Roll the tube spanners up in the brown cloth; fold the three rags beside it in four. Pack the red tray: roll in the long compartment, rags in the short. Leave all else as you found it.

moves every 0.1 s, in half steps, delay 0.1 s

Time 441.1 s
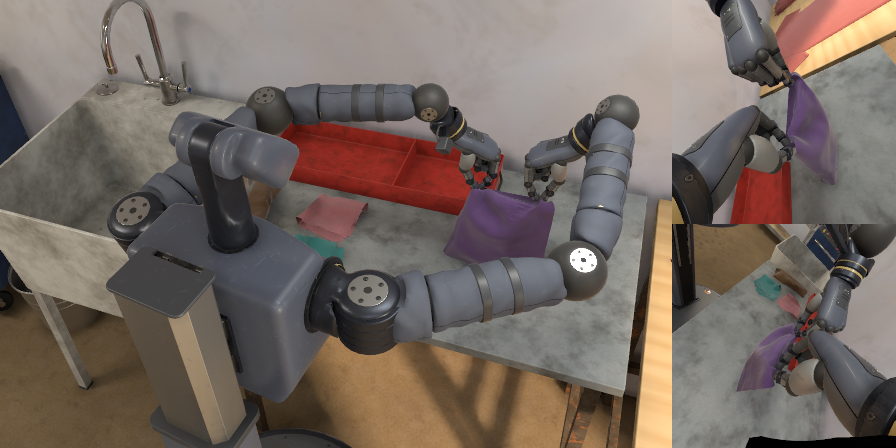C544 R588731509502600499408502538000t517540623i521555625m507545563r490543556l478542551e583707436 L560736525500600500400500501000t516459622i516445624m507455563r490457556l478458551e457691535

R505504480 L504504481
R502500489
L500500498
hold
R500500500
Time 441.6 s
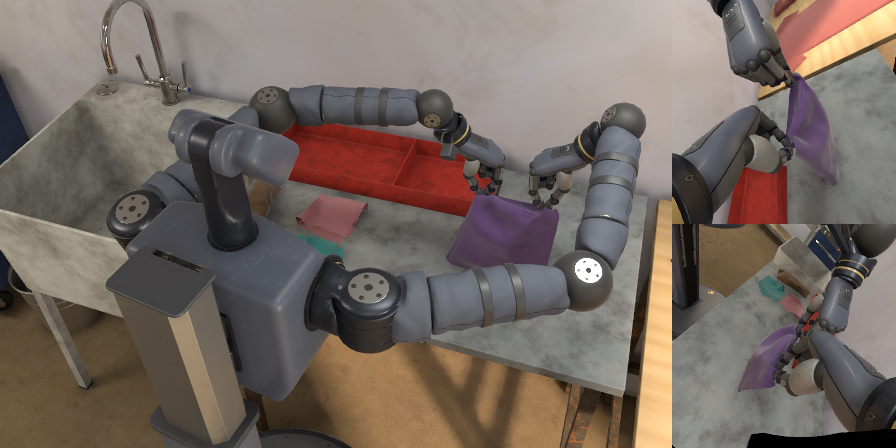C544 R589731505502600499408502538000t517540623i521555625m507545563r490543556l478542551e583707432 L561736521500600501400500501000t516459622i516445624m507455563r490457556l478458551e458691534

hold
hold
hold
hold
hold
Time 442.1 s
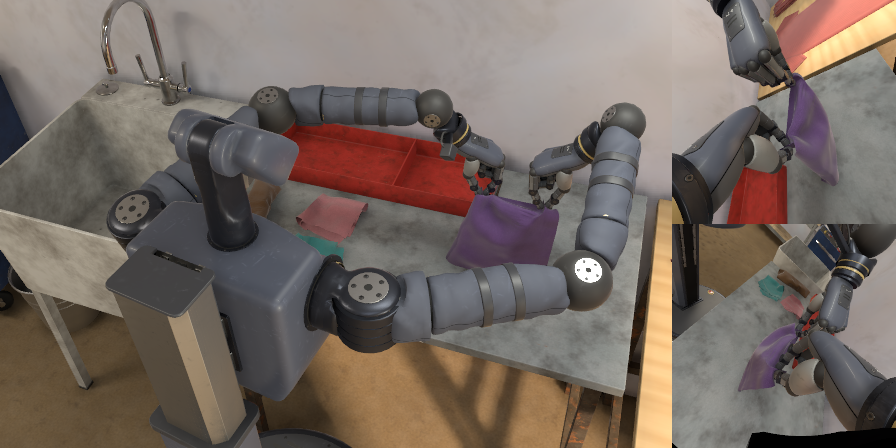C544 R589731505502600499408502538000t517540623i521555625m507545563r490543556l478542551e583707432 L561736521500600500400500501000t516459622i516445624m507455563r490457556l478458551e458690534

hold
hold
hold
R492504500 L492502500
R485508499 L483506498498500500500
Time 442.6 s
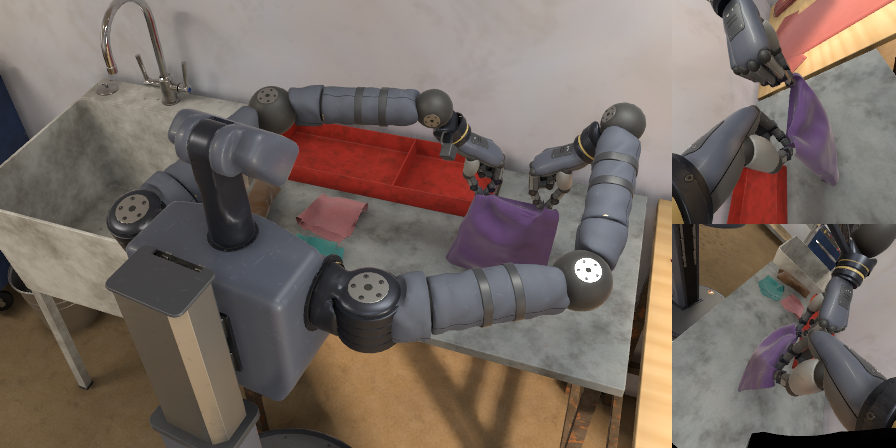C544 R589732505502600499408502538000t517540623i521555625m507545563r490543556l478542551e583708431 L561736521500600500400500501000t516459622i516445624m507455563r490457556l478458551e457690535

R482510500 L478508495
R480512501 L476508495e480508517
R477514499502502501500 L474508496e478514520
R477516499 L474510494e476512520
R477516499500500500500 L472510494
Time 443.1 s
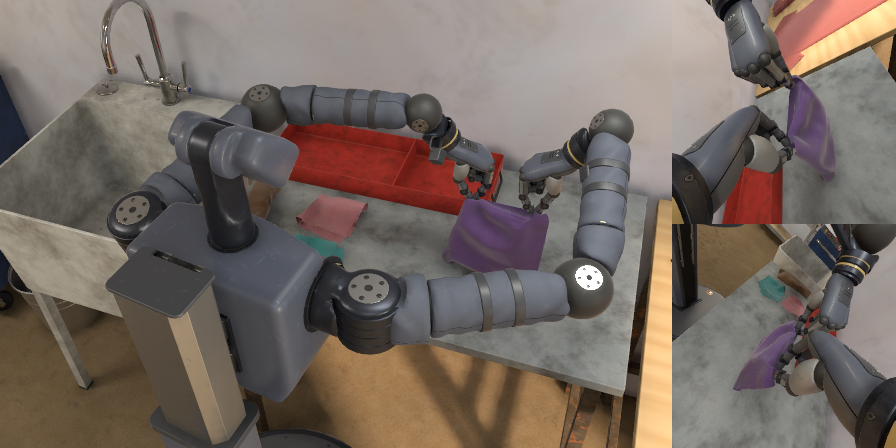C544 R583735505501600500408501539000t517540623i521554625m507545563r490543556l478542551e584710428 L555739520500600500400500501000t516459622i516445624m507455563r490457556l478458551e452692540

R475518498 L471512493
R473518498 L471512493
R475518498 L472512494
R477516497 L472512494
R476516495 L474512494
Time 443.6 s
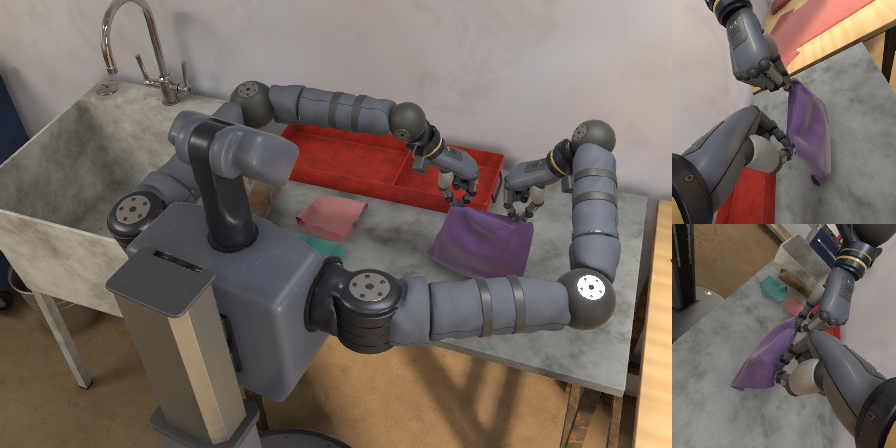C544 R577740504502600499408502539000t517540623i521554625m507545563r490543556l478542551e584712425 L547742518500600500400500501000t516459622i516445624m507455563r490457556l478458551e446692544

R476516495 L474512494
R479514497 L476512494
R483514496 L480510495
R485512497 L483508496
R491506498
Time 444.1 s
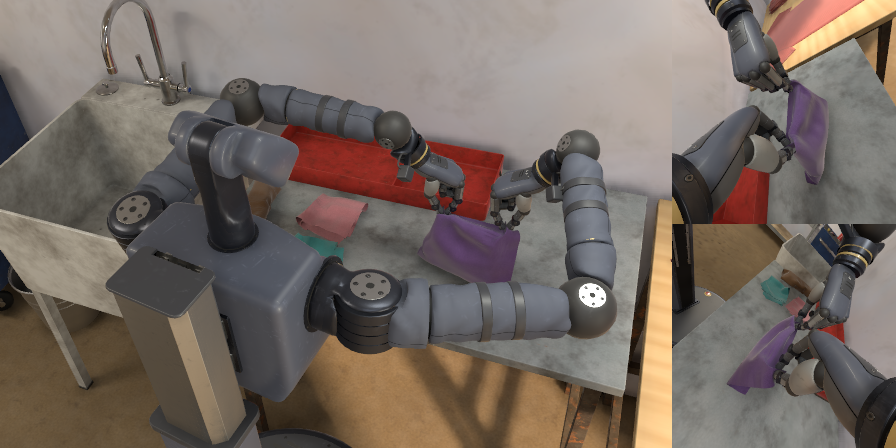C544 R571744504501600499408502539000t517540623i521554625m507545563r490543556l478542551e584714423 L541745517500600500400500501000t516459622i516445624m507455563r490457556l478458551e441693547

hold
L500500500
hold
hold
hold
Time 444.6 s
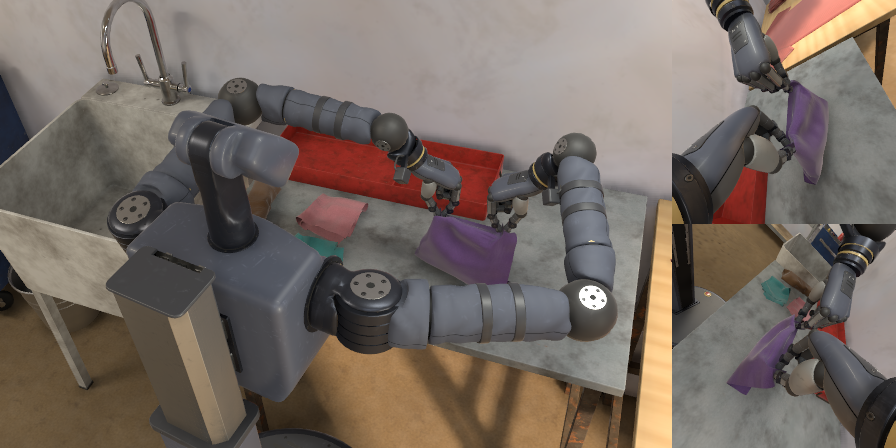C544 R570745503501600500408501539000t517540623i521554625m507545563r490543556l478542551e584714422 L540746517500600500400500501000t516459622i516445624m507455563r490457556l478458551e441693547

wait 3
R498498500502500500500
R501492504507500496500 L501494504507502496500
R503484505513502493500 L502486508515506492500e493480498
R502480508517502492500e501490485 L502482508516508490500
R502476510518502491500e500486484 L504480509518508489500
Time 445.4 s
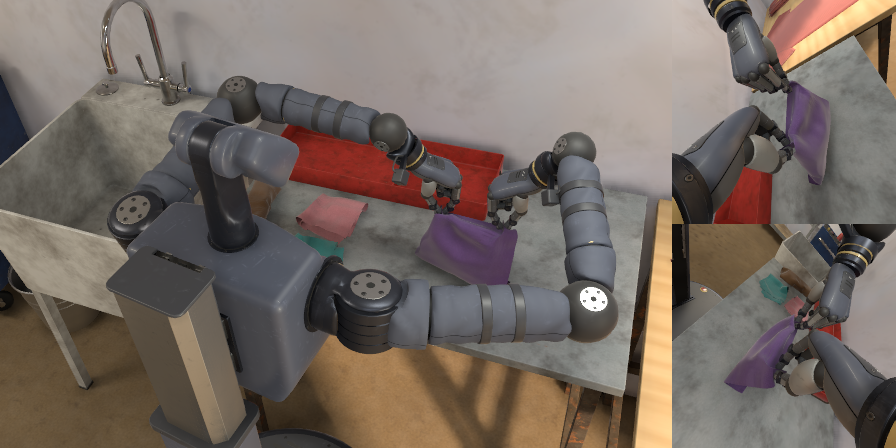C544 R571743505505600506408502540000t517540623i521554625m507545563r490543556l478542551e584713420 L541744518504600506400503504000t516459622i516445624m507455563r490457556l478458551e440690547

R505474511520502489500 L505478511522508489500
R505474513522502489500 L506478515524508490500
R506472515522502489500 L508476517524508490500
R506470515524502488500 L508476517524508490500
R506468517524502488500 L507476519525508492500
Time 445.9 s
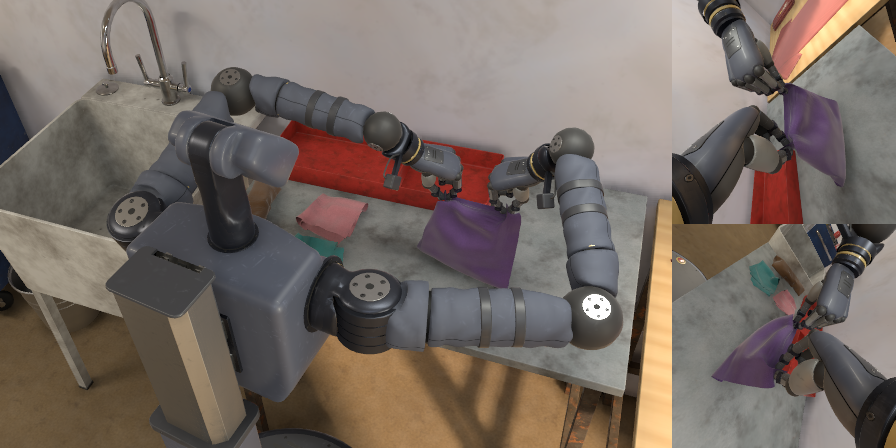C544 R573735509516595526409504542000t517541623i521554625m507545563r490543556l478542551e583711415 L543737523515595527402512514000t516459622i516445624m507455563r490457556l478458551e439685546

R506468517524502488500 L507474521525508492500
R507466519524502490500 L510474522525508492500
R507468521524502490500 L510474524525508494500
R507468521524502488500 L510476524525508494500
R505468521522500489500 L508476525523508492500e495484495
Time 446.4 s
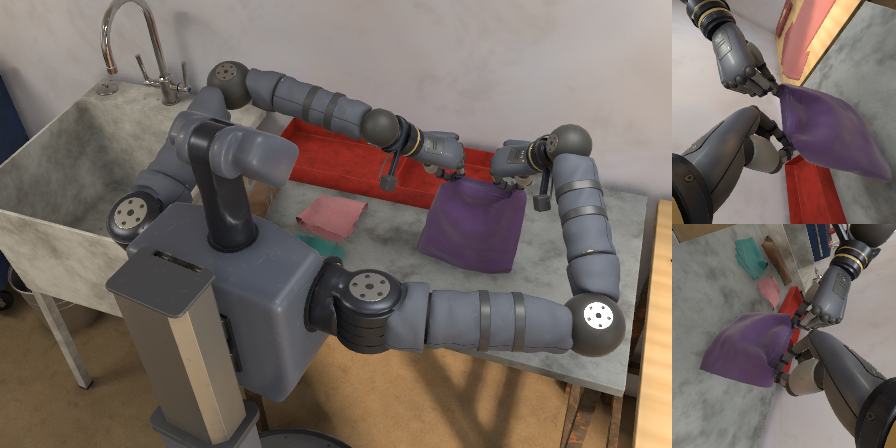C544 R575726515526585546411503545000t517541623i521554625m507545563r490543556l478542551e583710412 L546730530525585547404514524000t516459622i516445624m507455563r490457556l478458551e438681545

R505470519520500491500 L508478523521506493500
R505472519518502491500 L508478523521506493500
R507474519517502492500 L507480521519506493500
R504478516515502494500 L505484519515504494500
R502488510509500496500 L503492512509502496500
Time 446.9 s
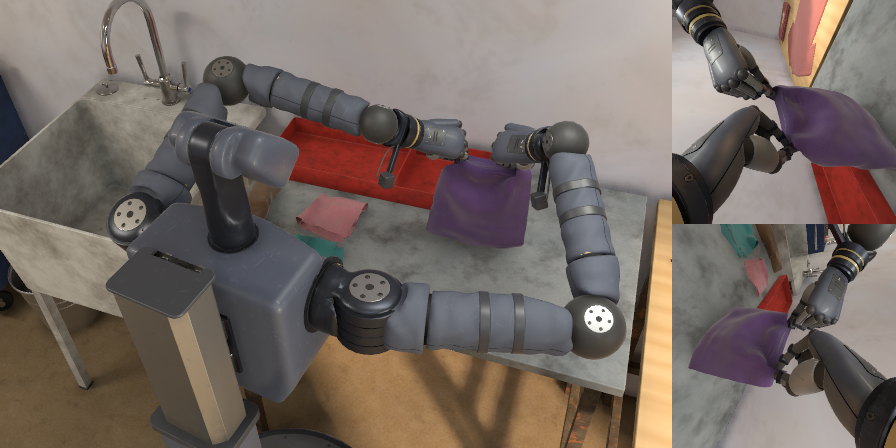C544 R577717521534573560411503546000t517541623i521555625m507545563r490543556l478542551e583710412 L549724536533572560407515533000t516459622i516445624m507455563r490457556l478458551e436679544

hold
L500500500
hold
hold
hold
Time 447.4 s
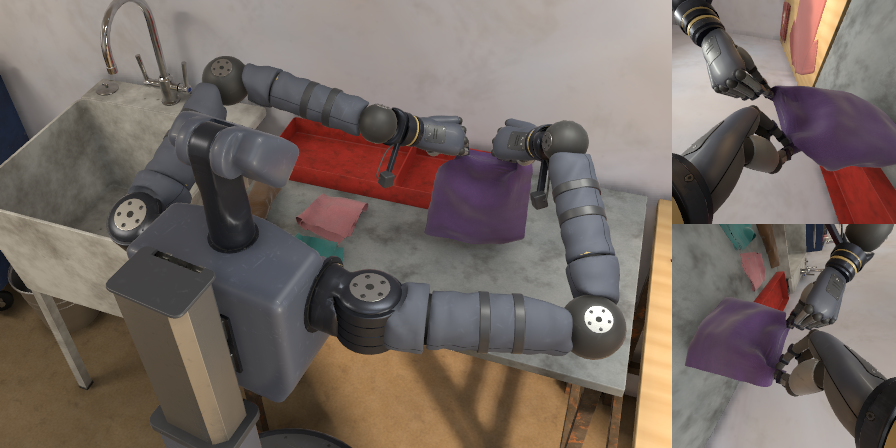C544 R577716522535571562411503546000t517541623i521555625m507545563r490543556l478542551e583711412 L549723537534570562407515534000t516459622i516445624m507455563r490457556l478458551e436679544

hold
hold
hold
hold
hold
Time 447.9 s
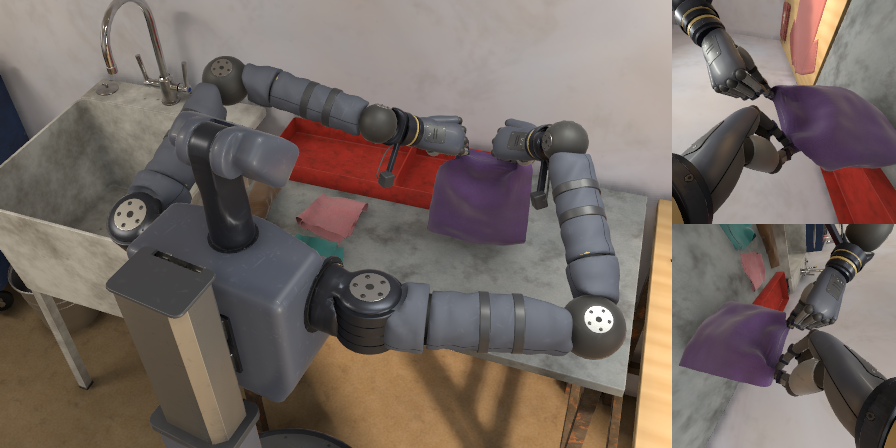C544 R577716522535571562411503546000t517541623i521555625m507545563r490543556l478542551e583711412 L549723537534570562407515534000t516459622i516445624m507455563r490457556l478458551e436679544

hold
hold
hold
hold
hold
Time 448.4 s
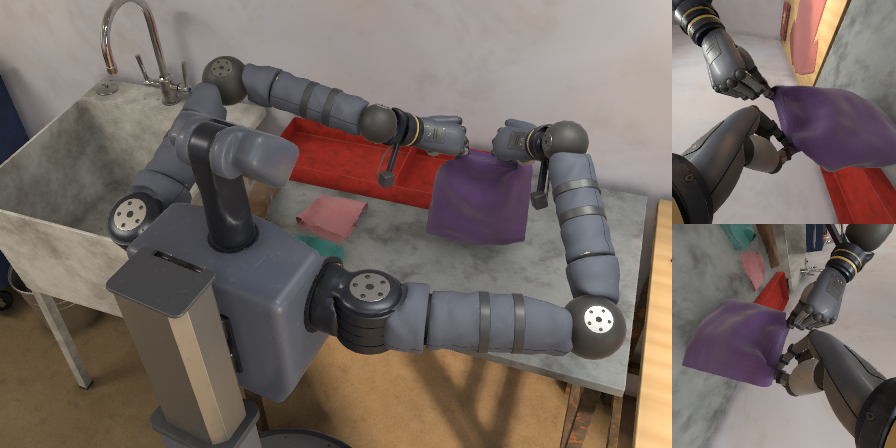C544 R577716522535571562411503546000t517541623i521555625m507545563r490543556l478542551e583711412 L549723537534570562407515534000t516459622i516445624m507455563r490457556l478458551e436679544

hold
hold
hold
hold
hold
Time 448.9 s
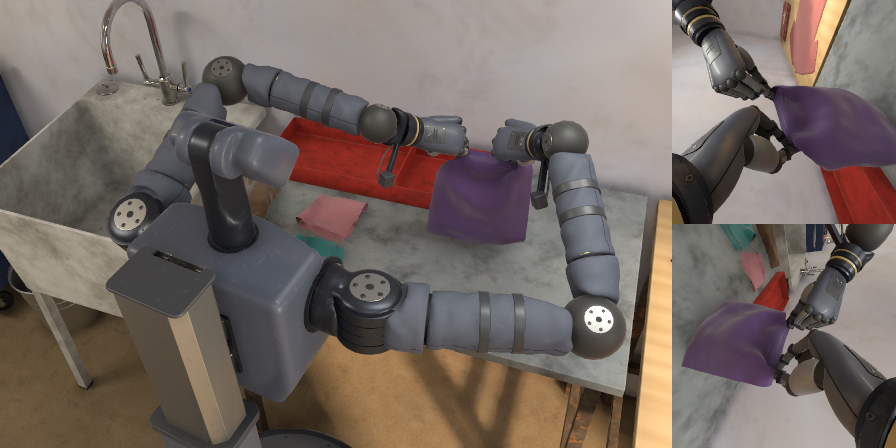C544 R577716522535571562411503546000t517541623i521555625m507545563r490543556l478542551e583711412 L549723537534570562407515534000t516459622i516445624m507455563r490457556l478458551e436679544

hold
R486500491 L486500491
R473500482 L473500484
R466498477 L466498479
R466500477 L466498479
R468502479 L467500481
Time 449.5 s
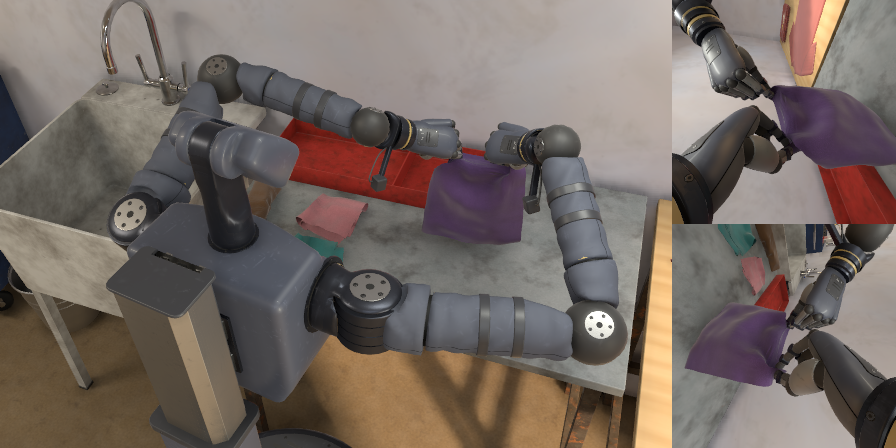C544 R571716518535570562411503546000t517541623i521555625m507545563r490543556l478542551e582710407 L543723534535570562407516534000t516459622i516445624m507455563r490457556l478458551e432678546

R471502480 L469502481e482488502
R473504482 L473500482
R477504483 L477500483
R482506486 L482502486499500502500
R487510489 L487506489
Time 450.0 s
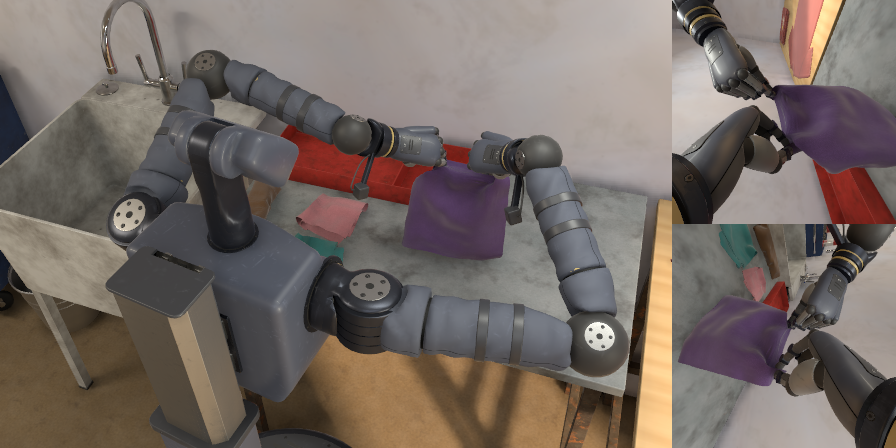C544 R565717514535570562411503546000t517541623i521555625m507545563r490543556l478542551e581710403 L536723529535570562407516534000t516459622i516445624m507455563r490457556l478458551e429676547

R491524490 L491522490
R496538493 L496538493
R501540496 L501540496
R506532501 L506534501
R520524505 L518526506
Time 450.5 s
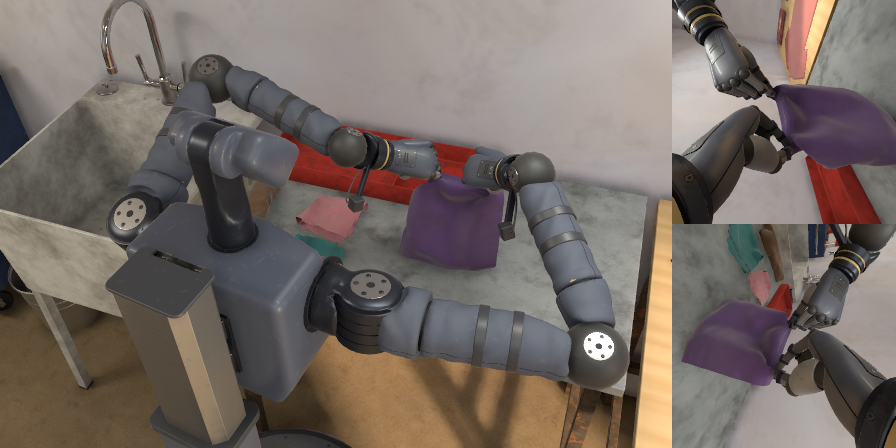C544 R563725511535571562411503546000t517541623i521555625m507545563r490543556l478542551e580711398 L535731527534571562407515534000t516459622i516445624m507455563r490457556l478458551e430681548

R531520509 L531520511
R542516510 L542516512
R546514513 L546514513e532510488
R545514514e502500510 L544514512e532510488
R540514513 L540514513e529514491
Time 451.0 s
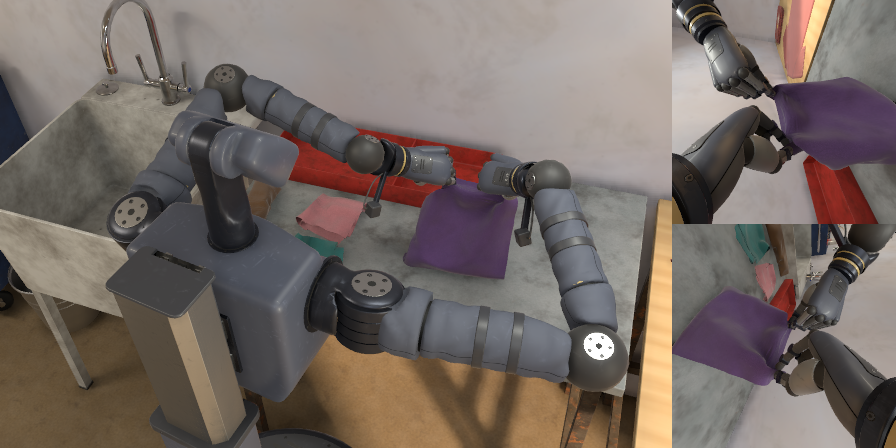C544 R573731514535571562411503546000t517541623i521555625m507545563r490543556l478542551e580712400 L545736530534571562407515534000t516459622i516445624m507455563r490457556l478458551e438685546

R536512514 L536512514e527516491
R534514512500502500500 L534512512e524514490
R534512512 L534512512e522512490
R533512510 L531512511
R531512511 L530512511e521526495
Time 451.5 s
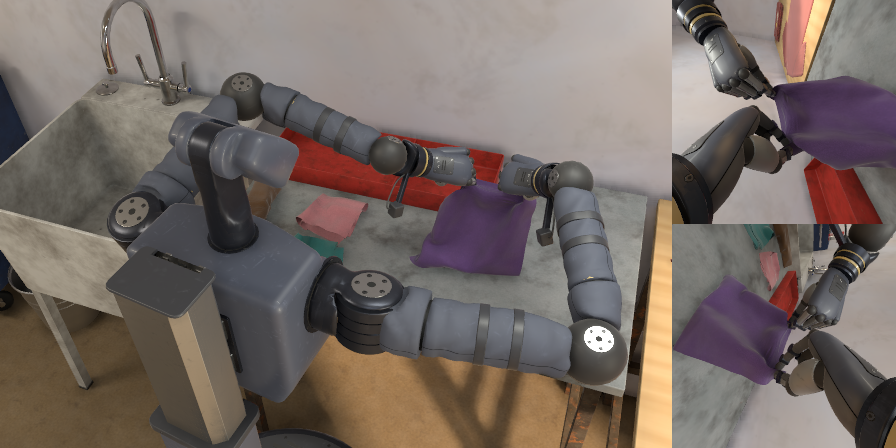C544 R583734518535571562412503547000t517541623i521555625m507545563r490543556l478542551e581713403 L555740533534571562407515534000t516459622i516445624m507455563r490457556l478458551e445689543

R528510512 L528512512e516540500
R526508512 L527510510e516544500
R525508510 L525508510e514540499
R525508508 L523508509e514534497
R520506507 L520506507e513526495
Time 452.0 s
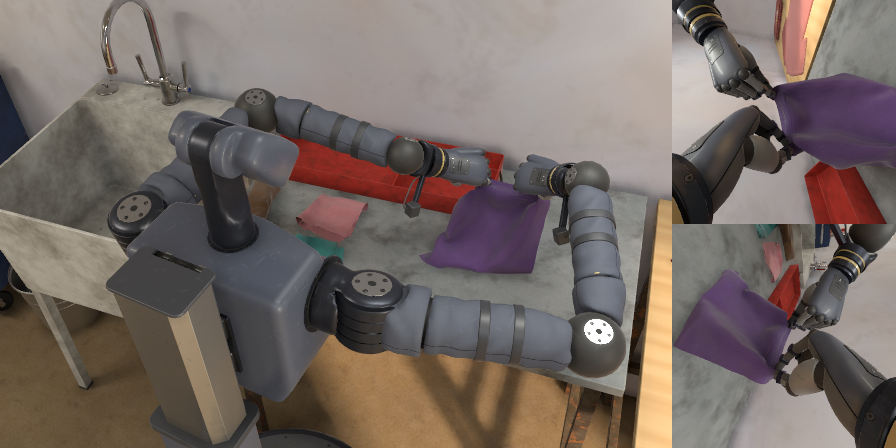C544 R591737521535571562412503547000t517541623i521555625m507545563r490543556l478542551e582714407 L563743536534571562407515534000t516459622i516445624m507455563r490457556l478458551e450699542

R512504505 L512502505
hold
hold
R498498499
hold
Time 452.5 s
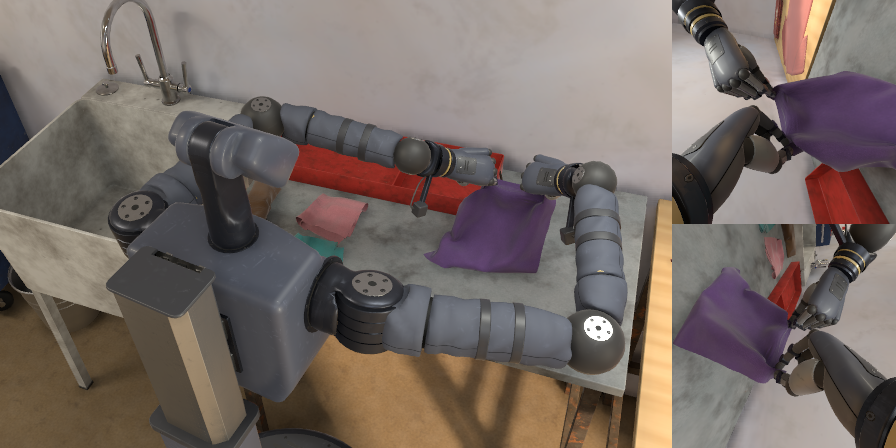C544 R593738522535571562412503547000t517541623i521555625m507545563r490543556l478542551e582714408 L565743537534571562407515534000t516459622i516445624m507455563r490457556l478458551e451701542

hold
hold
L498500500
hold
hold
R498488500 L498488500
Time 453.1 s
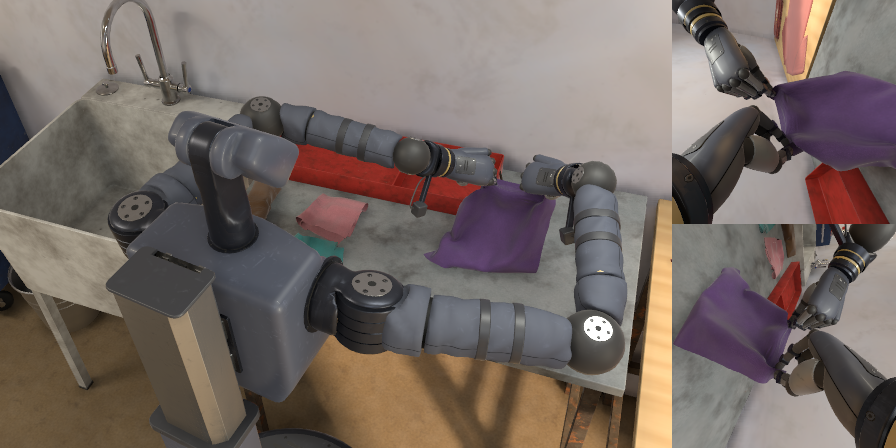C544 R593738522535571562412503547000t517541623i521555625m507545563r490543556l478542551e582714408 L565743537534571562407515534000t516459622i516445624m507455563r490457556l478458551e451701542

R497476503 L496476501e495500503
R493466504 L493468504e491506506
R491464504 L489468507e489498507
R489464507 L487464507
R485464508 L487464505
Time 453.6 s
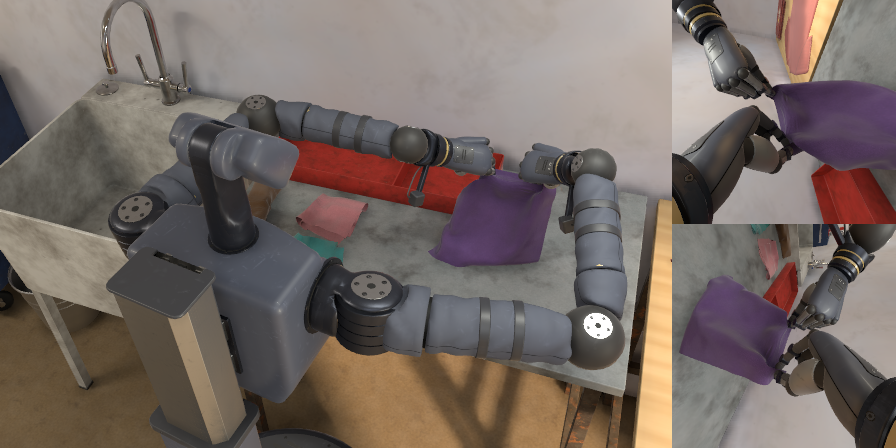C544 R591730523535571562412503547000t517541623i521555625m507545563r490543556l478542551e583713410 L563735538534571562407515534000t516459622i516445624m507455563r490457556l478458551e449700543

R483464508e502486510 L483464506
R481466507 L482464509
R477468508 L479470507
R477472508 L477474508
R477476508 L477476508
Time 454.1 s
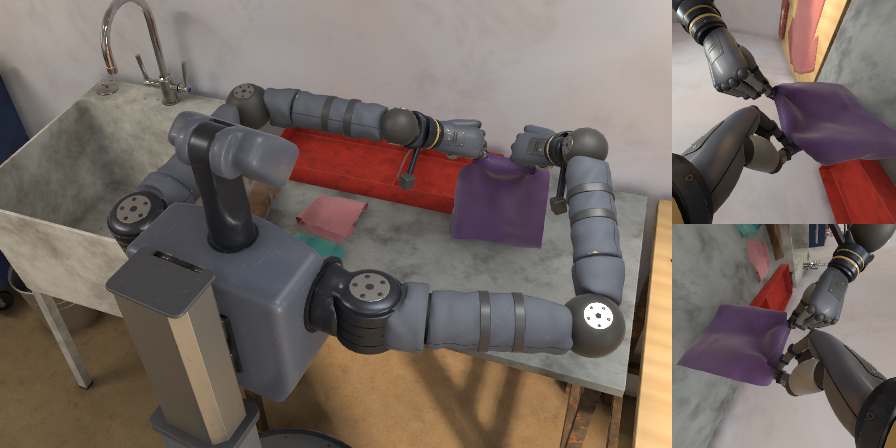C544 R587721525535571562412503547000t517541623i521555625m507545563r490543556l478542551e583711413 L558727540534571562407515534000t516459622i516445624m507455563r490457556l478458551e445695545

R479480505 L479480507
R488488503 L488488503
L496496501
hold
hold
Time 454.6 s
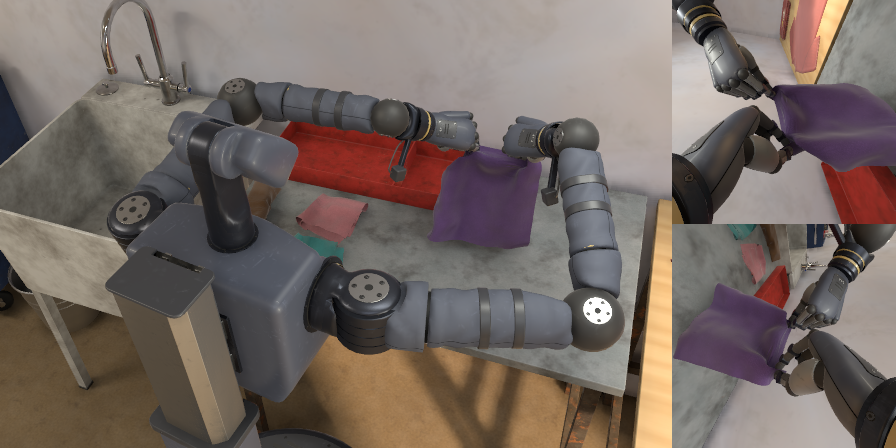C544 R583718526535571561412503547000t517541623i521555625m507545563r490543556l478542551e583710415 L555724541534571562407515534000t516459622i516445624m507455563r490457556l478458551e441693547

hold
hold
hold
hold
hold
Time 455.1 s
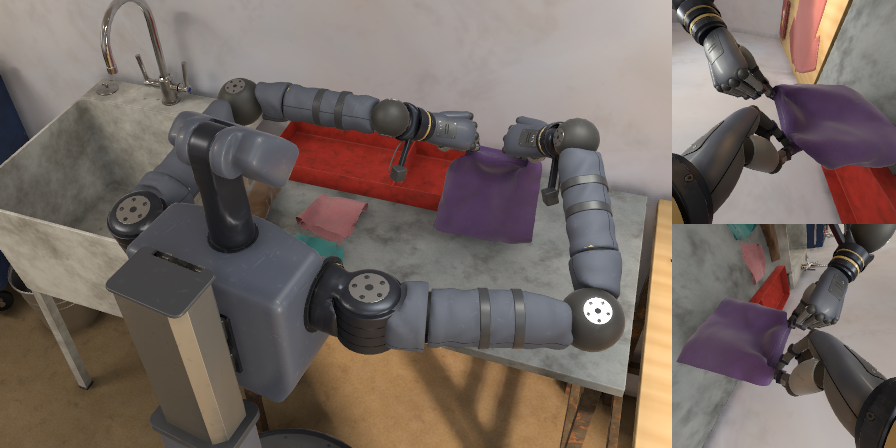C544 R583718526535571562412503547000t517541623i521555625m507545563r490543556l478542551e583710415 L555724541534571562407515534000t516459622i516445624m507455563r490457556l478458551e441693547

hold
hold
hold
hold
hold
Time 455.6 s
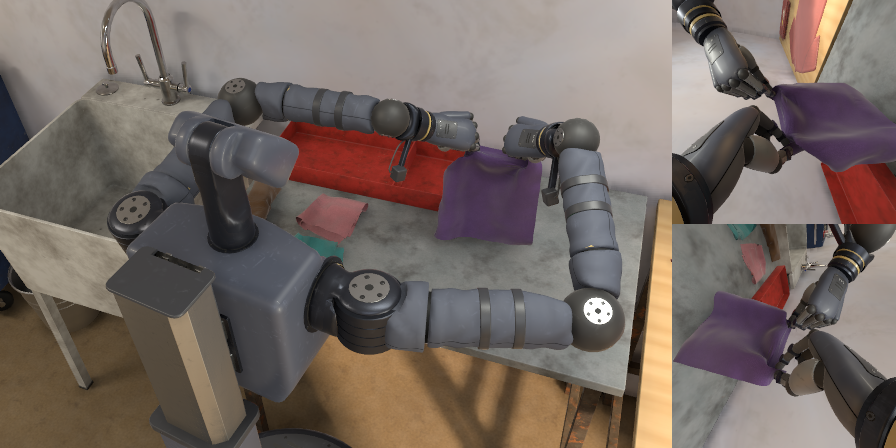C544 R583718526535571562412503547000t517541623i521555625m507545563r490543556l478542551e583710415 L555724541534571562407515534000t516459622i516445624m507455563r490457556l478458551e441693547

hold
hold
hold
hold
hold
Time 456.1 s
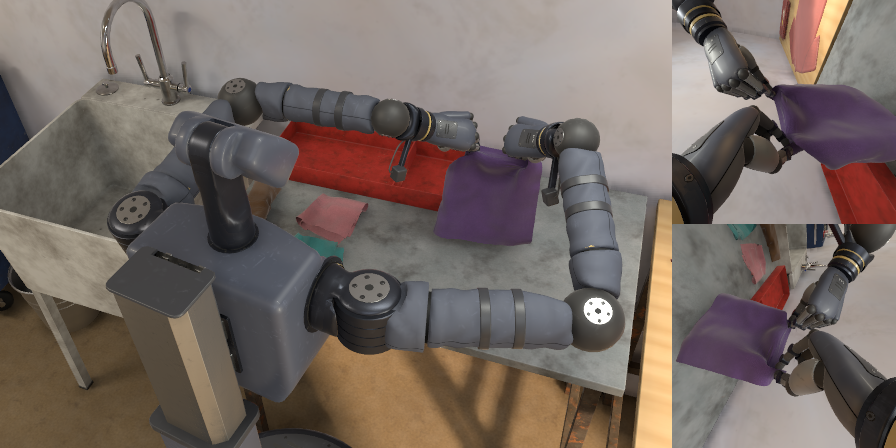C544 R583718526535571562412503547000t517541623i521555625m507545563r490543556l478542551e583710415 L555724541534571562407515534000t516459622i516445624m507455563r490457556l478458551e441693547

hold
hold
hold
hold
hold
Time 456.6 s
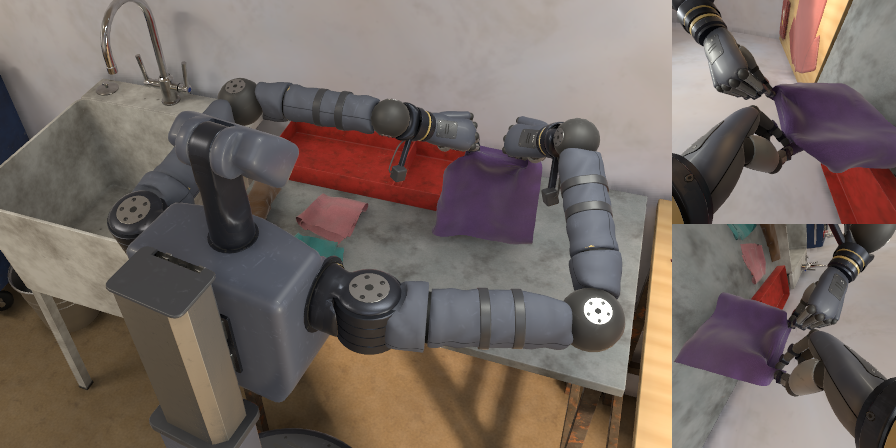C544 R583718526535571562412503547000t517541623i521555625m507545563r490543556l478542551e583710415 L555724541534571562407515534000t516459622i516445624m507455563r490457556l478458551e441693547

hold
hold
hold
hold
hold
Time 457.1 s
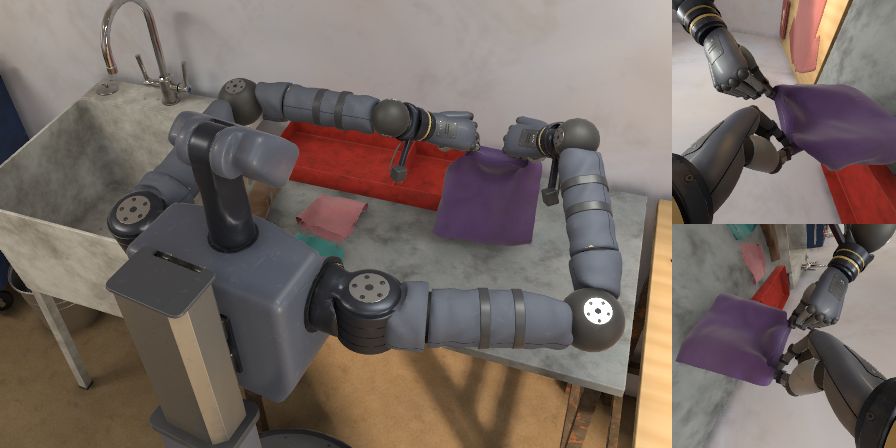C544 R583718526535571562412503547000t517541623i521555625m507545563r490543556l478542551e583710415 L555724541534571562407515534000t516459622i516445624m507455563r490457556l478458551e441693547

hold
hold
hold
hold
hold
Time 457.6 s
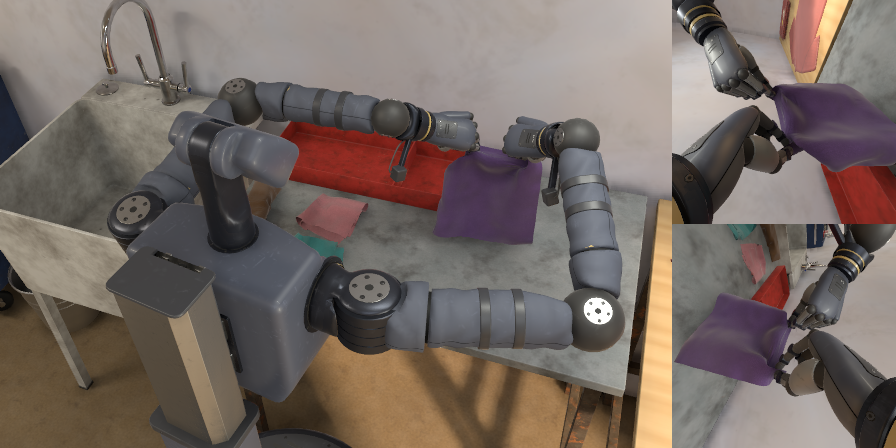C544 R583718526535571562412503547000t517541623i521555625m507545563r490543556l478542551e583710415 L555724541534571562407515534000t516459622i516445624m507455563r490457556l478458551e441693547

hold
hold
hold
hold
hold
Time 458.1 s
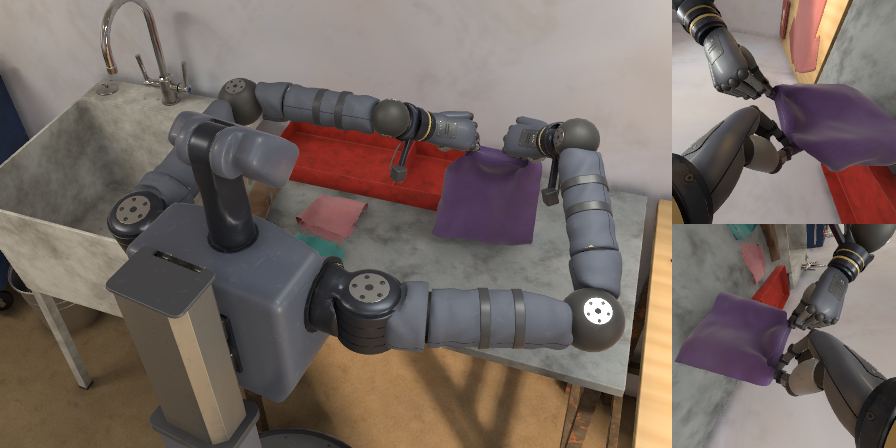C544 R583718526535571562412503547000t517541623i521555625m507545563r490543556l478542551e583710415 L555724541534571562407515534000t516459622i516445624m507455563r490457556l478458551e441693547

hold
R498498500 L498498500500500498500
R495492503497500495500 L497498503499500494500
R491484506493500489500 L495496503496500491500
R488478509492500485500 L493496506493500487500
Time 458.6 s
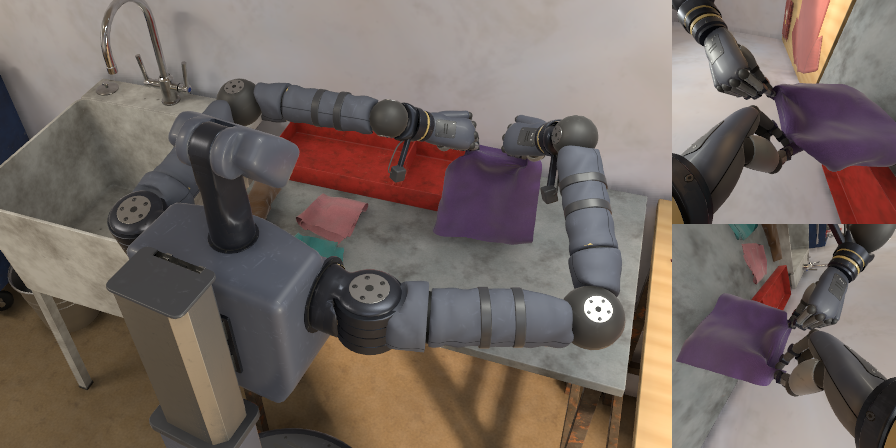C544 R583717526537571560412506547000t517541623i521555625m507545563r490543556l478542551e583710416 L555723542536570561408518534000t516459622i516445624m507455563r490457556l478458551e440694548

R486474510492500485500 L492494508492500483500
R484474510492500483500 L491494506492500483500
R486474510492500483500 L491496506490500484500
R486474510492500483500 L493494506492500483500
R486476510492500483500 L494494508492500483500
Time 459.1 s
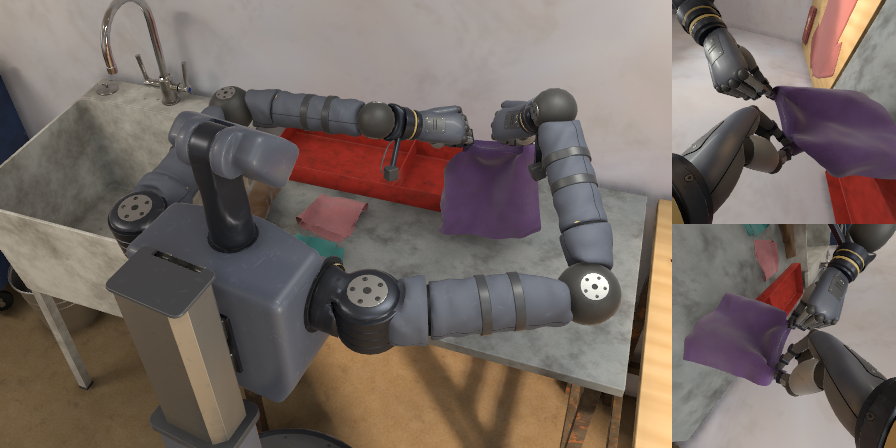C544 R579709529548569554414525545000t517541623i521555625m507545563r490543556l478542551e583704425 L553722543547569555412536531000t516459622i516445624m507455563r490457556l478458551e433702552

R488478509492500485500 L493496506492500485500
R489480507493500489500 L493496506495500489500
R495488503496500493500 L497498503497500495500
hold
L500500500
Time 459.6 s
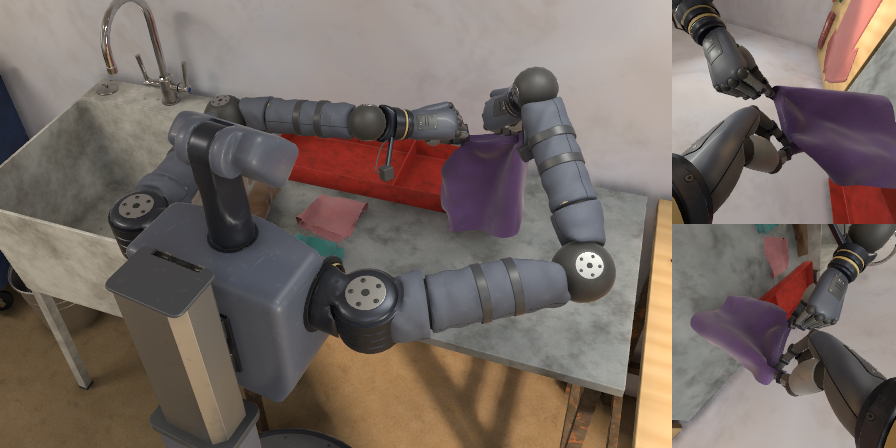C544 R577705530554566551417534544000t517541623i521555625m507545563r490543556l478542551e583701431 L552721544553567551415544529000t516459622i516445624m507455563r490457556l478458551e431706554

hold
hold
hold
hold
hold
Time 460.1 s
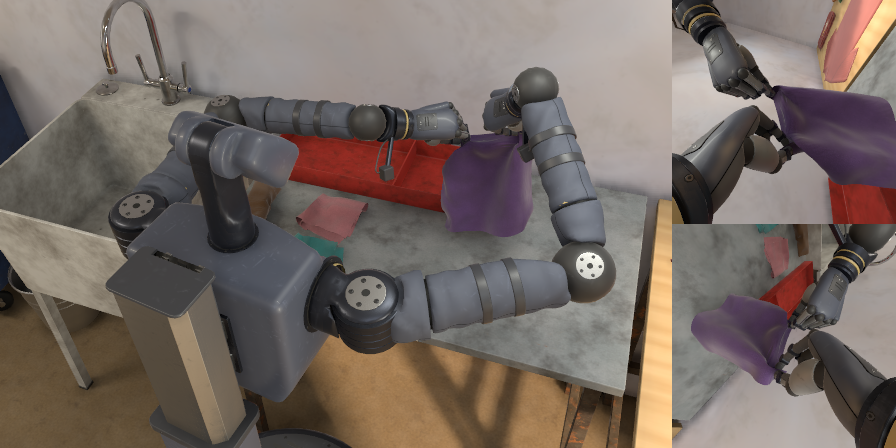C544 R577705530554566551417534544000t517541623i521555625m507545563r490543556l478542551e583701431 L552721544553567552415544529000t516459622i516445624m507455563r490457556l478458551e430706554

hold
hold
hold
hold
hold
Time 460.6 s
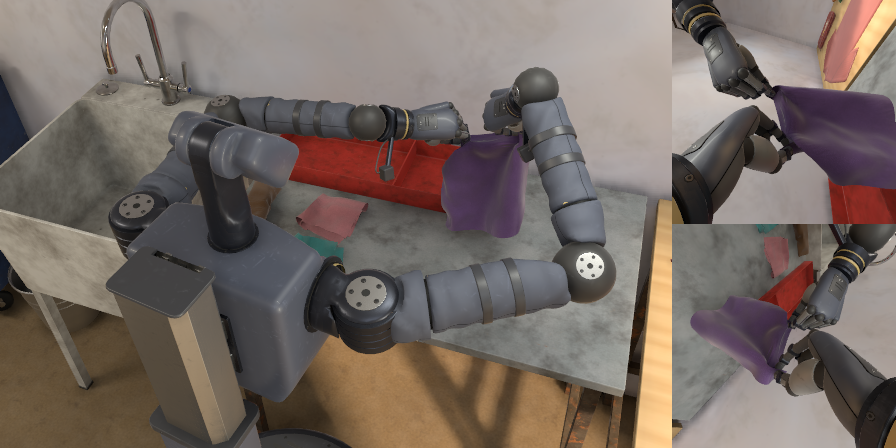C544 R578705530554567551417534544000t517541623i521555625m507545563r490543556l478542551e583701431 L552721544553567552415544529000t516459622i516445624m507455563r490457556l478458551e430706554

hold
hold
R497508495 L497508495
R494516491 L495514489
R493518489 L493518487500500498500
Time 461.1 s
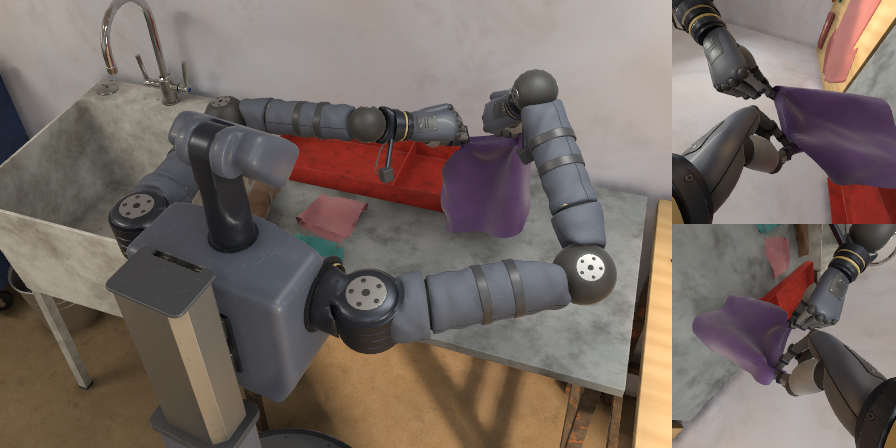C544 R577707529554566551417534544000t517541623i521555625m507545563r490543556l478542551e583702429 L551723543553567552415544529000t516459622i516445624m507455563r490457556l478458551e430708554

R493518487 L493518487e495514503
R492520485499500502500 L493520487e497510503
R492522483 L492522483
R491522482 L493524479
R493522479 L493522479
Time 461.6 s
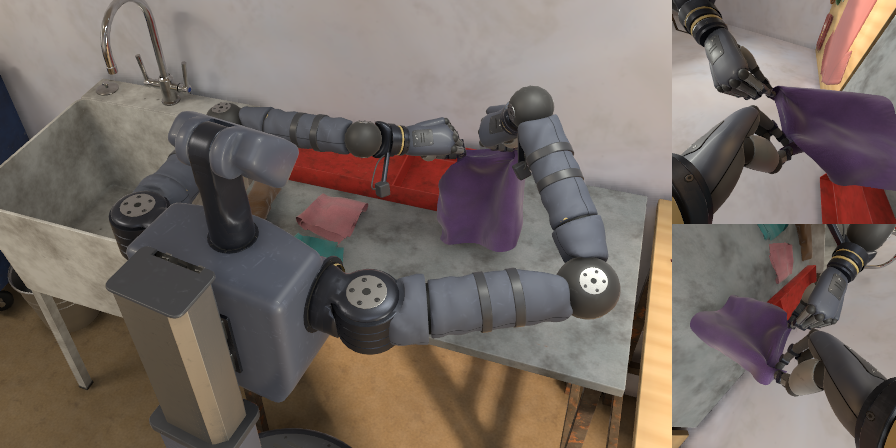C544 R575712526554567551417534544000t517541623i521555625m507545563r490543556l478542551e583704425 L550728540554567551416545529000t516459622i516445624m507455563r490457556l478458551e430711554

R492524475 L492524475500502502500
R494522475502500501500 L492524475
R496522474 L494520475500500502500
R499522478501500504500 L499516478503500503500
R504520481501500504500 L502512481503500503500
